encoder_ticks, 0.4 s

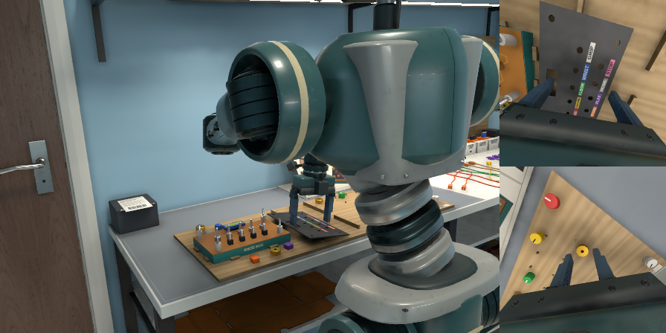R joints 65 70 -80 85 -97 74 -123, 448 -460 52, 1 0 -100, -68 -73 -1, 38. L joints 74 -8 -101 75 77 -86 85, 378 -97 32, -1 14 -99, -3 -99 -14, 102. Torso joints 415. Base. Camera -488 539 448, 86 -45 -24, -48 -88 -6
2782,2850,1133,3014,941,2895,654,38,2893,1953,900,2903,2920,1068,3014,102,415,0,0,2048

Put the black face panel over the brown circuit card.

2782,2850,1133,3014,941,2895,654,38,2891,1953,898,2901,2918,1070,3014,80,415,0,0,2048
